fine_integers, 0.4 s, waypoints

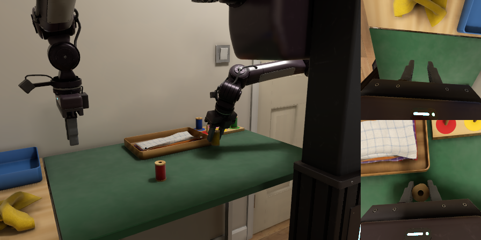R 423 -19 830, 43 3 -90, 6 -100 -1, 32. L 272 507 953, 10 0 -100, 99 6 10, 32. Base. Camera -472 554 1164, 88 -42 -24, -44 -90 -2
42305,-1907,82997,-30431,-922,-6818,3235,27244,50654,95343,21059,22337,1097,3194,0,0,0

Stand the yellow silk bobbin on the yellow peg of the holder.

46297,-5493,88492,-30460,-909,-6813,2852,27237,50638,95351,21058,22336,1104,3194,-9,-10,-2
